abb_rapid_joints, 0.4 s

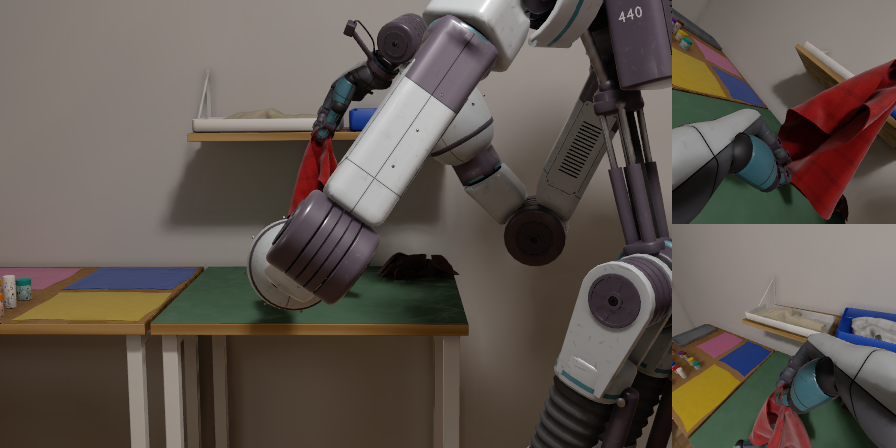R joints 35 -1 -29 132 -13 -109 67, 592 27 1109, 30 43 -85, 83 -56 0, 0, tips 22 50 154, 30 70 155, 6 64 156. L joints 20 43 -40 104 113 -9 3, 581 57 867, 8 -97 -24, -100 -8 -1, 0, tips 20 -48 154, 31 -62 155, 6 -61 155. Torso joints 541. Base. Camera -784 1398 1202, 69 -71 -14, -72 -70 -1
T_ROB_R: MoveAbsJ [35.0,-0.6,-29.2,131.7,-12.7,-108.5,67.2], vmax, fine, tool0;
T_ROB_R: g_MoveTo 0.0;
T_ROB_R: Set_thumb [21.9,49.7,154.0];
T_ROB_R: Set_index [29.5,70.0,155.2];
T_ROB_R: Set_middle [5.9,63.7,155.7];
T_ROB_L: MoveAbsJ [20.1,43.2,-39.9,104.3,113.4,-8.6,3.5], vmax, fine, tool0;
T_ROB_L: g_MoveTo 0.0;
T_ROB_L: Set_thumb [19.8,-48.1,153.6];
T_ROB_L: Set_index [30.8,-61.8,154.7];
T_ROB_L: Set_middle [5.9,-61.2,154.8];
Set_torso [540.7];
Set_base [0.0,0.0,0.0];

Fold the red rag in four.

T_ROB_R: MoveAbsJ [35.0,-0.6,-29.2,131.8,-12.7,-108.6,67.2], vmax, fine, tool0;
T_ROB_R: Set_thumb [23.4,71.0,146.1];
T_ROB_R: Set_index [29.7,57.0,150.7];
T_ROB_R: Set_middle [6.3,56.2,151.3];
T_ROB_L: MoveAbsJ [15.3,38.1,-31.2,104.5,98.0,-15.2,14.2], vmax, fine, tool0;
T_ROB_L: Set_thumb [23.1,-68.0,146.4];
T_ROB_L: Set_index [29.0,-48.1,149.2];
T_ROB_L: Set_middle [6.6,-54.0,151.0];
Set_base [0.0,0.1,0.0];
